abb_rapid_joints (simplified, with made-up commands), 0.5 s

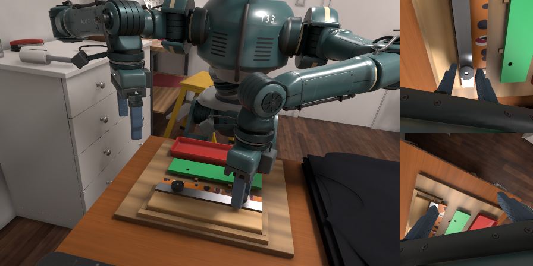R joints 88 48 -80 105 91 -98 109, 449 -204 142, 0 1 -100, -78 -62 -1, 110. L joints 91 18 -100 79 -87 81 -48, 516 59 57, 0 0 -100, -95 30 0, 35. Torso joints 294. Base. Camera 936 34 400, -88 -14 -46, -20 98 8
T_ROB_R: MoveAbsJ [87.8,47.7,-79.6,105.5,91.0,-98.5,109.4], v10, fine, tool0;
T_ROB_R: g_MoveTo 110.0;
T_ROB_L: MoveAbsJ [91.3,18.0,-100.1,78.5,-86.9,80.7,-47.6], v10, fine, tool0;
T_ROB_L: g_MoveTo 34.9;
Set_torso [293.8];
Set_base [0.0,0.0,0.0];

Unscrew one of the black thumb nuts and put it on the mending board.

T_ROB_L: MoveAbsJ [90.3,18.3,-98.5,78.5,-88.0,81.6,-110.2], v20, fine, tool0;
Set_base [-0.2,0.2,0.0];
